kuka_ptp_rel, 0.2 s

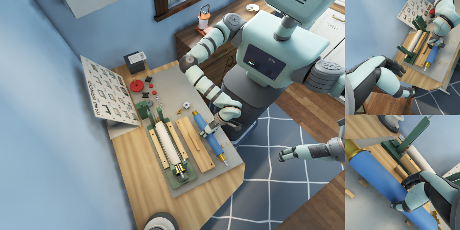R joints 94 22 -86 97 87 -113 152, 492 38 57, 0 0 -100, 95 -31 0, 37, tips 13 16 105, 19 65 106, 4 66 106. L joints 109 105 -79 113 139 -74 13, 452 313 315, 0 0 -100, -76 65 0, 41, tips 13 -12 105, 18 -66 106, 3 -65 105. Torso joints 213. Base. Camera 798 158 875, -27 -37 -89, -73 68 -6

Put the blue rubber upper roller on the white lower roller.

R: PTP_REL {A1 2.22, A2 0.96, A3 1.03, A4 1.10, A5 3.17, A6 -1.37, A7 0.41}
R: GRIP(22.2)
L: PTP_REL {A1 -0.03, A2 -0.09, A3 -0.03, A4 -0.09, A5 -0.02, A6 0.02, A7 -0.03}
L: GRIP(41.0)
